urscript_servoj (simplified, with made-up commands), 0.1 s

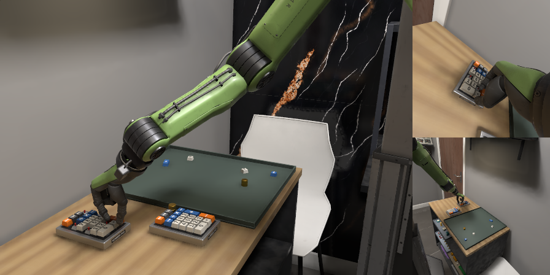R joints -1 36 64 -62 80, 351 -557 48, -9 1 -100, 16 -99 -2, 10, tips 15 29 124, 15 64 126, 7 44 67, -10 41 59. Torso joints 884. Base. Camera 886 102 500, -76 -57 -31, -60 80 1
servoj([-0.0125, 0.6280, 1.1159, -1.0790, 1.3977])
rq_move(228)
set_thumb([0.015, 0.029, 0.124])
set_index([0.015, 0.064, 0.126])
set_middle([0.007, 0.044, 0.067])
set_ring([-0.010, 0.041, 0.059])
set_torso([0.884])
set_base([0.000, 0.000, 0.0000])

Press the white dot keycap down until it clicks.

rq_move(226)
set_index([0.015, 0.065, 0.126])
set_middle([0.007, 0.043, 0.070])
set_ring([-0.010, 0.040, 0.063])
set_base([0.000, 0.000, 0.0002])
